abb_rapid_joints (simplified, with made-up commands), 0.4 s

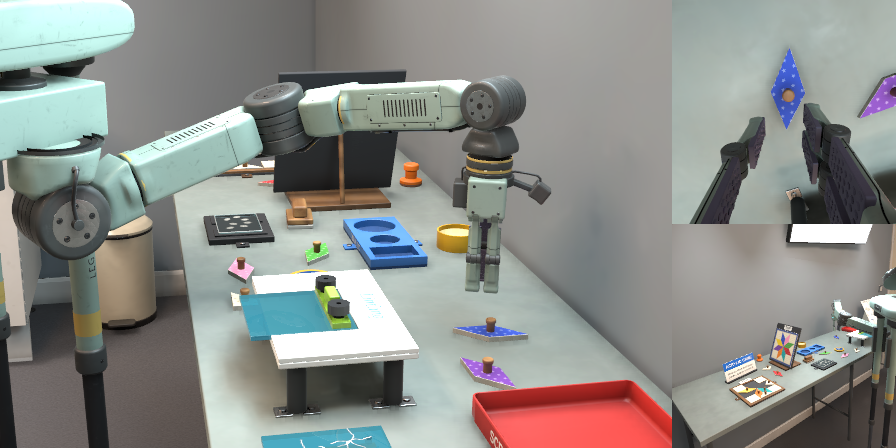R joints -70 106 86 73 75 99 -28, 733 318 92, -1 -1 -100, 40 -92 0, 34. Torso joints 603. Base. Camera 1311 -915 589, -53 79 -30, 83 56 1
MoveAbsJ [-69.9,106.3,85.8,72.5,75.1,98.9,-27.7], v10, fine, tool0;
g_MoveTo 34.0;
Set_torso [603.2];
Set_base [0.0,0.0,0.0];

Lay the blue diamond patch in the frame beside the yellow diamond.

MoveAbsJ [-67.6,104.6,87.5,70.3,76.9,97.1,-26.8], v80, fine, tool0;
